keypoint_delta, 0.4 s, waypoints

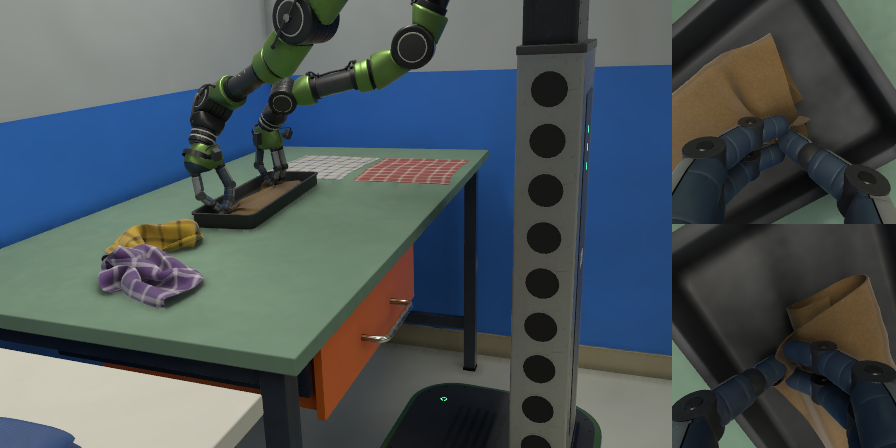R -194 373 1711, 0 100 0, 79 0 -62, 0, tips 0 -7 143, 12 8 145, -12 7 145. L -284 371 1454, 28 95 -11, -82 18 -55, 0, tips 0 5 145, 12 -5 147, -12 -6 146. Base. Camera 1204, -1 28 96, 100 5 0

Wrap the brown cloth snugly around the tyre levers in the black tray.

R499503501500500500500500500t500510495i500492497m500492497 L499502500498501501498501502t500485492i500513493m500510495 B500500500
